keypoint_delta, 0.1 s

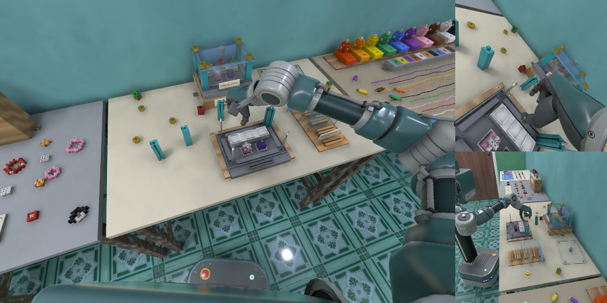R 29 452 428, 0 100 7, -60 -6 80, 27, tips 15 18 124, 15 76 126, 6 43 74, -10 40 66, -21 39 59. Base. Head 3 57. Camera 544, 0 84 55, 100 0 0

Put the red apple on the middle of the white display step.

R483495511506502509489499506t500500500i500500500m500500500r500500500l500500500 B500500500
